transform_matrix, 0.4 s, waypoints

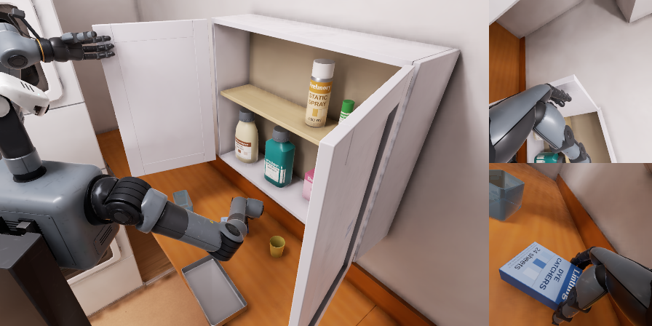R 540 -458 903, -1 9 -100, 99 17 1, 83, tips 16 -4 124, 28 95 125, 6 95 125, -13 41 62. L 425 -34 1731, 28 -95 15, -91 -21 37, 96, tips 17 13 122, 29 -106 123, 6 -107 125, -18 -107 121. Camera -439 -582 1910, 82 11 -56, 13 -99 0
right matrix: -0.170 0.985 -0.009 0.540 0.982 0.170 0.086 -0.458 0.086 0.005 -0.996 0.903; gripper: 0.083; thumb: 0.016 -0.004 0.124; index: 0.028 0.095 0.125; middle: 0.006 0.095 0.125; ring: -0.013 0.041 0.062
left matrix: 0.314 -0.907 0.281 0.425 0.241 -0.210 -0.947 -0.034 0.918 0.365 0.153 1.731; gripper: 0.096; thumb: 0.017 0.013 0.122; index: 0.029 -0.106 0.123; middle: 0.006 -0.107 0.125; ring: -0.018 -0.107 0.121

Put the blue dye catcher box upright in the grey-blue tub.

right matrix: -0.171 0.985 -0.009 0.514 0.981 0.171 0.089 -0.385 0.089 0.007 -0.996 0.958; gripper: 0.066; thumb: 0.018 0.012 0.126; index: 0.028 0.087 0.126; middle: 0.006 0.084 0.124; ring: -0.013 0.041 0.061
left matrix: 0.313 -0.907 0.282 0.424 0.242 -0.211 -0.947 -0.033 0.918 0.365 0.153 1.732
